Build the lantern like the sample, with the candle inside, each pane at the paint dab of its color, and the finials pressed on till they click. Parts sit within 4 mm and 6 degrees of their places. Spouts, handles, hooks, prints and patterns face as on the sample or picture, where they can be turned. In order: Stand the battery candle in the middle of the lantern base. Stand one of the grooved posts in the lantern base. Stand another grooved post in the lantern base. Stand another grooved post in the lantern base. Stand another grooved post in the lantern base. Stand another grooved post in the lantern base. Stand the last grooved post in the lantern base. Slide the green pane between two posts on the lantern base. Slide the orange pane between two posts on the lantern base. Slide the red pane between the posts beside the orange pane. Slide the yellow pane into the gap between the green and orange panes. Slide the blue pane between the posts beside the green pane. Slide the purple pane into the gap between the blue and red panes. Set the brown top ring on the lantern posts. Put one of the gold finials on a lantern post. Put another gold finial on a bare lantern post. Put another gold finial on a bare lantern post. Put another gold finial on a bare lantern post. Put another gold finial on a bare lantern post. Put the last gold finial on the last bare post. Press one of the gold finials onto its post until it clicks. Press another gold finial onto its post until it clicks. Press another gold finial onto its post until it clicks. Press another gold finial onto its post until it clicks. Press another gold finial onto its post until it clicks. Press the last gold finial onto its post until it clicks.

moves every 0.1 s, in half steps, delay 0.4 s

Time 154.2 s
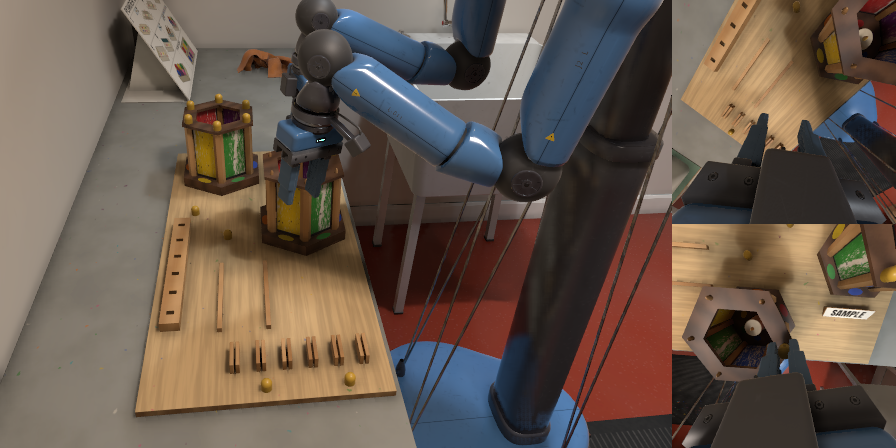C535 R485639516487599495461500592016e569606536 L489632450485599503578509562042e572604433

R504512501
R503514499
R503514499
R503512499
hold
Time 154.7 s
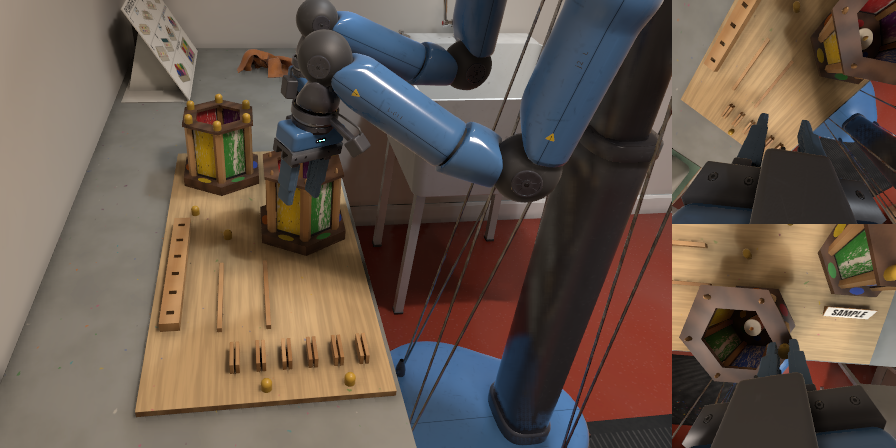C535 R486640516487599495461500592016e570606537 L489632450485599504578509562042e572604433

hold
hold
R502502501500500500513
hold
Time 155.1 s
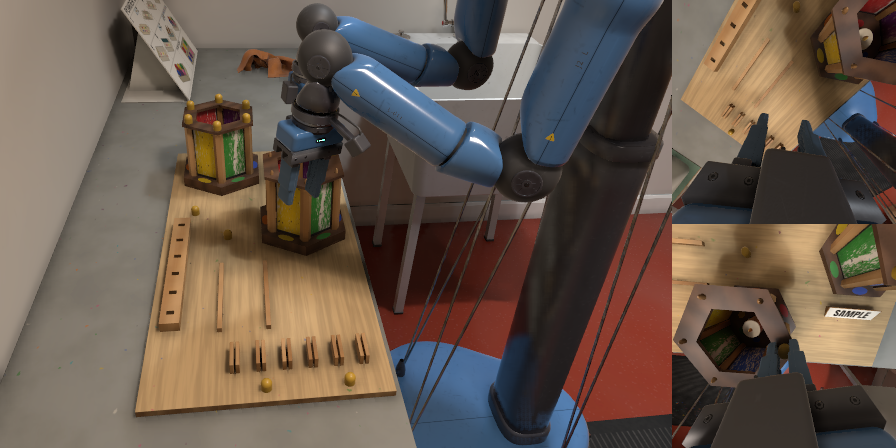C535 R486643515487599495461500592016e571606537 L489632450485599504578509562042e572604433

hold
hold
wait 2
R504492501
R504478501
